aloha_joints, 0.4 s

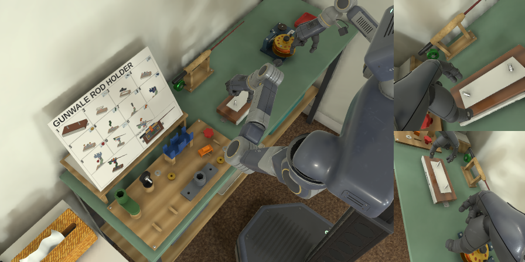R joints 93 57 -73 89 86 -83 -57, 404 -420 174, 0 0 -100, 71 70 0, 42, tips 15 8 125, 15 86 126, 6 43 75, -10 40 66, -21 39 60. L joints -20 45 -54 66 1 -81 69, 492 -144 88, -1 -1 -100, -100 0 1, 64, tips 15 -7 125, 23 -87 126, 6 -87 125, -10 -40 66, -21 -39 60. Torso joints 660. Base. Camera 22 683 1252, 35 -42 -83, -77 -64 0
[-0.346, 0.788, -0.945, 1.161, 0.026, -1.417, 1.210, 0.67, 0.015, -0.007, 0.125, 0.023, -0.087, 0.126, 0.006, -0.087, 0.125, -0.010, -0.040, 0.066, -0.021, -0.039, 0.060, 1.628, 0.989, -1.272, 1.555, 1.506, -1.454, -0.986, 0.44, 0.015, 0.008, 0.125, 0.015, 0.086, 0.126, 0.006, 0.043, 0.075, -0.010, 0.040, 0.066, -0.021, 0.039, 0.060, 0.660, 0.000, 0.000, 0.000]

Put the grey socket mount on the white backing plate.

[-0.004, 0.572, -1.044, 1.540, -0.058, -1.506, 1.052, 0.67, 0.015, -0.007, 0.125, 0.023, -0.086, 0.126, 0.006, -0.087, 0.125, -0.010, -0.040, 0.066, -0.021, -0.039, 0.059, 1.627, 0.989, -1.271, 1.553, 1.506, -1.454, -0.988, 0.44, 0.015, 0.008, 0.125, 0.015, 0.086, 0.126, 0.006, 0.043, 0.075, -0.010, 0.040, 0.066, -0.021, 0.039, 0.059, 0.660, 0.000, 0.000, 0.000]
